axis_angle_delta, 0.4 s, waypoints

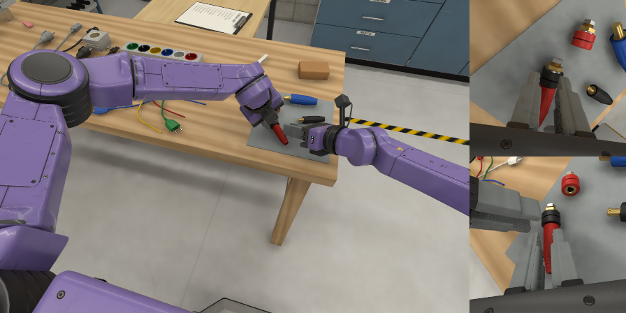R 615 4 48, 46 75 -47, 68 -64 -36, 14. L 634 67 46, 43 -21 -88, 62 -64 46, 20. Camera 120 20 576, 56 16 -81, 28 -96 0

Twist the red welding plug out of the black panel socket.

right position: 0.0 0.8 -0.6; rotation: 0.06 0.03 -1.00 6.6
left position: 1.1 -0.1 -0.8; rotation: 0.00 0.00 -1.00 6.8
